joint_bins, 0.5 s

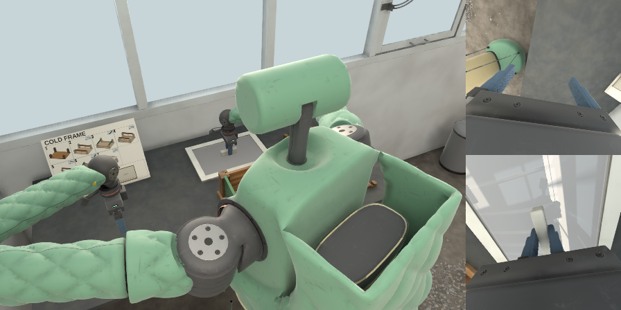R joints 69 50 -97 72 84 -63 -46, 854 -482 27, 0 0 -100, 94 -33 0, 20. L joints 104 60 -115 132 -94 76 -35, 566 246 323, 0 0 -100, 96 -28 0, 109. Torso joints 855. Base. Camera -295 489 1235, 58 -51 -63, -67 -74 -3

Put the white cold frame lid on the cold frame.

136 137 132 144 126 117 134 0 128 128 128 128 128 128 128 253 128 128 128 128
